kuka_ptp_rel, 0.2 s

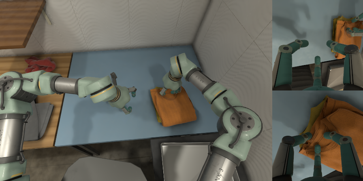R joints 106 30 -110 73 -103 92 -7, 622 -219 64, 10 3 -99, -94 -32 -11, 36, tips 0 -26 147, 23 13 147, -23 13 146. L joints 104 20 -87 110 -123 93 24, 491 -27 140, 33 -25 -91, 68 -60 41, 54, tips 0 35 146, 31 -18 147, -30 -18 147. Torso joints 203. Base. Camera 199 -110 729, 51 8 -86, 14 -99 0

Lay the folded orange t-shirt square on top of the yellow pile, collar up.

R: PTP_REL {A1 0.50, A2 -5.00, A3 -3.71, A4 -9.29, A5 1.43, A6 7.21, A7 -8.24}
R: GRIP(40.9)
R: SET_thumb({thumb_x 0.0, thumb_y -3.0, thumb_z 0.0})
R: SET_index({index_x 1.4, index_y 1.0, index_z -0.1})
R: SET_middle({middle_x -1.0, middle_y 1.1, middle_z -0.3})
